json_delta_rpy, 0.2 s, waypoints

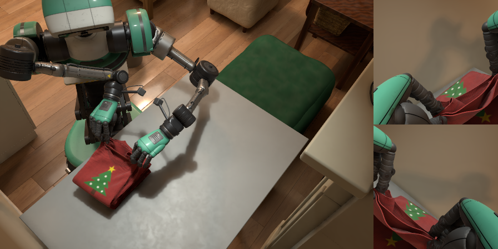R 484 10 921, 46 -18 -87, 70 -53 48, 0, tips 14 40 124, 21 53 126, 3 50 124, -13 47 122, -27 49 109. L 588 95 925, 12 -48 -87, -44 76 -48, 0, tips 18 -38 124, 22 -52 126, 9 -54 127, -13 -47 122, -28 -49 109. Base. Camera 1149 71 1952, -53 18 -83, 25 97 5

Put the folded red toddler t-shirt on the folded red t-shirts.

{"right": {"position": {"x": -4.2, "y": 5.0, "z": -11.4}, "grip": 0.01, "thumb": {"thumb_x": 5.8, "thumb_y": 35.8, "thumb_z": -19.7}, "index": {"index_x": -1.8, "index_y": -24.9, "index_z": -11.8}, "middle": {"middle_x": 1.7, "middle_y": -7.9, "middle_z": -5.1}, "ring": {"ring_x": 0.0, "ring_y": -0.1, "ring_z": 0.0}, "little": {"little_x": -0.6, "little_y": -0.5, "little_z": -0.1}}, "left": {"position": {"x": -4.2, "y": 5.0, "z": -11.5}, "rotation": {"roll": 0.0, "pitch": 0.0, "yaw": -0.1}, "thumb": {"thumb_x": 2.2, "thumb_y": -35.8, "thumb_z": -18.9}, "index": {"index_x": -4.4, "index_y": 23.9, "index_z": -12.0}, "middle": {"middle_x": -3.9, "middle_y": 15.1, "middle_z": -8.2}, "ring": {"ring_x": 0.0, "ring_y": 0.1, "ring_z": 0.0}, "little": {"little_x": 0.1, "little_y": 0.0, "little_z": 0.0}}, "base": {"forward": 0.0, "left": 0.1, "turn_left": 0.0}}
